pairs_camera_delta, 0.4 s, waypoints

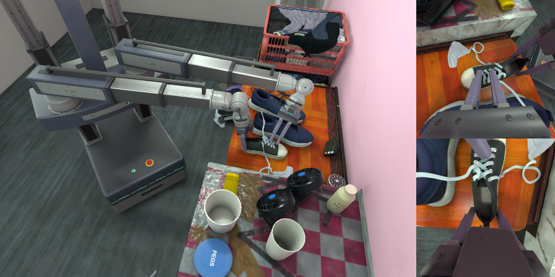R 163 21 1088, 21 63 74, -25 77 -59, 49. L 277 7 1041, -38 86 34, -88 -45 13, 18. Camera 912, -1 -61 -80

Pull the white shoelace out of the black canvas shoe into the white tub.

R: position x=-1 y=+0 z=+0 rotation rx=+0.2 ry=+0.0 rz=+0.2 grip=-8 | L: position x=-11 y=-14 z=-6 rotation rx=-5.3 ry=+3.5 rz=+7.5 grip=+6
